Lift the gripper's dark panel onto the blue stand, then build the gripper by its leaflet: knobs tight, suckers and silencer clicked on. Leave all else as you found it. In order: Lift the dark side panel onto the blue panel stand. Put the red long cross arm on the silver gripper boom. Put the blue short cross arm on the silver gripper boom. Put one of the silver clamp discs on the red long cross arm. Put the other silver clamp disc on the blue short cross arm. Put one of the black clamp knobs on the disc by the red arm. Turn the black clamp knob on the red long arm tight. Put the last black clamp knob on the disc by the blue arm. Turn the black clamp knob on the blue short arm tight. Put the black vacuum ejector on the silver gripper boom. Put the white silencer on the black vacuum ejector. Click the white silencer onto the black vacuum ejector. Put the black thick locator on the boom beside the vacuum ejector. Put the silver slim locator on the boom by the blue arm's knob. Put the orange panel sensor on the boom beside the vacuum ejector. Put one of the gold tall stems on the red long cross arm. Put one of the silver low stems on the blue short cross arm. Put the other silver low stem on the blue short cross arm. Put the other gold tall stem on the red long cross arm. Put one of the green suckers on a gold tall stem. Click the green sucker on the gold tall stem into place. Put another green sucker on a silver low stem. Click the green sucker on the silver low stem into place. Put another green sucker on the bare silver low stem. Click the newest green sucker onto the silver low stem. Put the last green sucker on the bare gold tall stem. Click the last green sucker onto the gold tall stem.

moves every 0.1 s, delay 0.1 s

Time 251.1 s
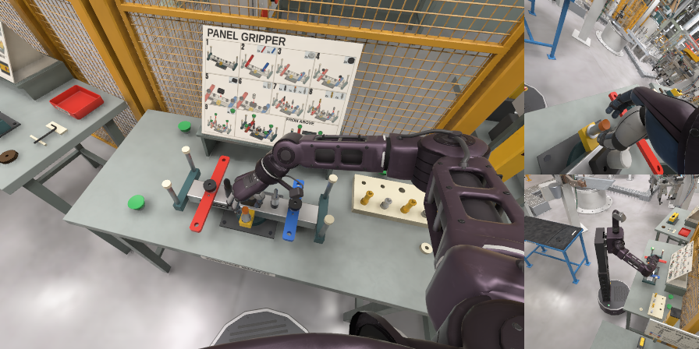C555 R491639321497600497404497474034t512516604i520563606m505563605r492534555l481534549e575575306 E492555

R558495491500507499500
R559498494500507499500l500500501
R559500498500508499500
R559501502500508499500
R559501507500508499500
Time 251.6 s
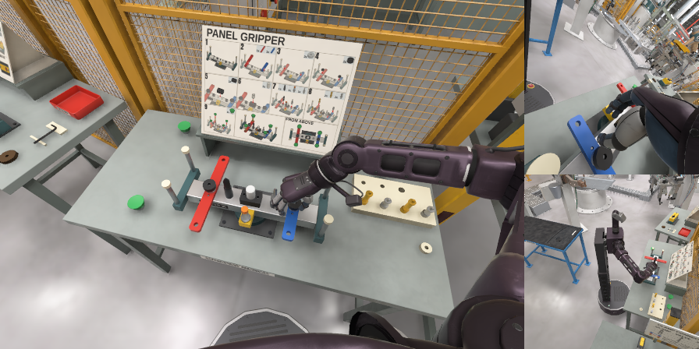C555 R522634317498600499401497487034t512516604i520563606m505563605r492534555l482533550e597568290 E492555

R558501511500508499500
R557501515500508499500
R555501519500508499500m500500501e511490483
R555502522500508499500e506492491
R552502526501508499500
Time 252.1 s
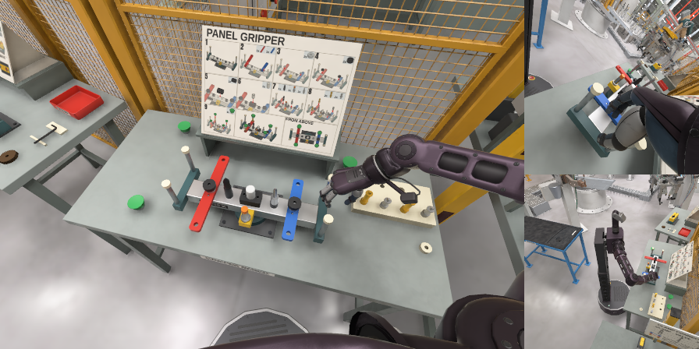C555 R548634322498600499400498499034t512516604i520563606m505563605r492534555l482533550e607563277 E492555

R550506529501508498500
R547512531500507498500
R540522528500506499500
R528533522500505499500
R515533513
